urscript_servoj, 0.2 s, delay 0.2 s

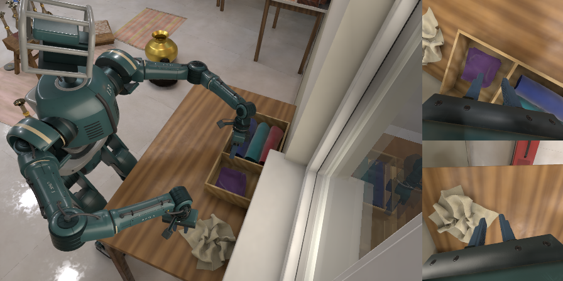R joints 93 35 -103 88 93 -79 -50, 509 -171 109, -1 0 -100, -98 -21 1, 28. L joints 79 38 -79 69 96 -85 43, 562 215 128, -4 -28 -96, -24 93 -26, 40. Torso joints 373. Base. Camera 720 -558 1102, -21 62 -76, 92 39 6
servoj([1.6210, 0.6113, -1.8030, 1.5336, 1.6234, -1.3762, -0.8725]) # right
rq_move(190) # right
servoj([1.3833, 0.6698, -1.3727, 1.2095, 1.6747, -1.4908, 0.7497]) # left
rq_move(163) # left
set_torso([0.373])
set_base([0.000, 0.000, 0.0000])

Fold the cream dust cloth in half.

servoj([1.5899, 0.5814, -1.8081, 1.5189, 1.6019, -1.3520, -0.8409]) # right
servoj([1.3289, 0.7793, -1.2977, 1.3083, 1.7902, -1.4513, 0.9727]) # left
